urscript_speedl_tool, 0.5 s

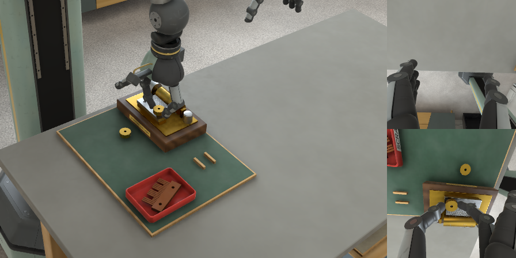R -12 748 938, -4 100 3, -77 -5 63, 22, tips 0 -21 145, 23 102 129, 0 19 147, -23 99 132. L 254 652 1242, 0 100 0, -80 0 -60, 126, tips 0 76 145, 23 -74 147, 0 -74 147, -23 -74 147. Base. Camera 830, 6 65 76, 100 -8 0

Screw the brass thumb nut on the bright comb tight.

speedl(in_tool([0.000, -0.001, 0.003, -0.09, -0.17, 2.07]), a=5) # right
rq_move(247) # right
set_thumb([0.000, 0.017, -0.007]) # right
set_index([0.000, -0.020, 0.017]) # right
set_middle([0.000, -0.027, -0.010]) # right
set_ring([0.000, -0.022, 0.018]) # right
speedl(in_tool([0.000, 0.000, 0.000, 0.00, 0.00, 0.00]), a=5) # left
rq_move(0) # left
set_thumb([0.000, 0.000, 0.000]) # left
set_index([0.000, 0.000, 0.000]) # left
set_middle([0.000, 0.000, 0.000]) # left
set_ring([0.000, 0.000, 0.000]) # left
set_base([0.000, 0.000, 0.000])
